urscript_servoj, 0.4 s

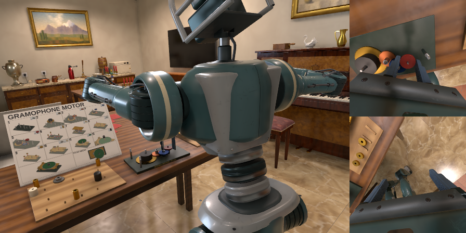R joints 132 99 -117 136 -84 105 -111, 268 -370 975, -1 0 -100, -50 -86 0, 110. L joints 95 19 -111 105 90 -71 65, 396 32 849, 0 0 -100, -34 -94 0, 39. Torso joints 361. Base. Camera -481 416 1272, 86 -42 -28, -46 -89 -6
servoj([2.2962, 1.7323, -2.0465, 2.3724, -1.4601, 1.8240, -1.9335]) # right
rq_move(0) # right
servoj([1.6632, 0.3295, -1.9303, 1.8246, 1.5694, -1.2315, 1.1341]) # left
rq_move(164) # left
set_torso([0.361])
set_base([0.000, 0.000, 0.0000])

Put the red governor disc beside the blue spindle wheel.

servoj([1.6617, 0.3291, -1.9315, 1.8240, 1.5677, -1.2301, 1.1344]) # left
rq_move(140) # left
set_base([0.000, 0.000, -0.0001])
